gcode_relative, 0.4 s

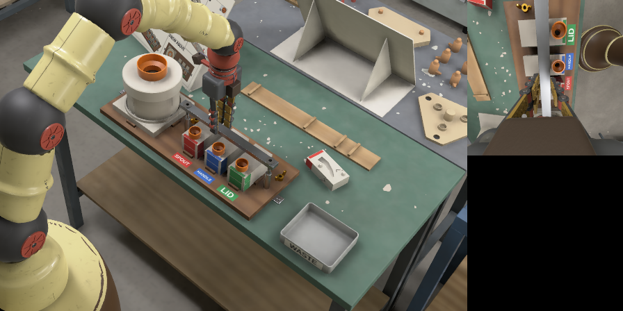R 636 122 114, 0 0 -100, -99 -15 0, 23. Camera -153 -745 1316, 46 47 -75, 76 -65 6

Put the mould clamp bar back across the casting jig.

G91 G1 X0.1 Y-0.3 Z-5.5 A-0.2 B-0.4 C0.0 S12.1
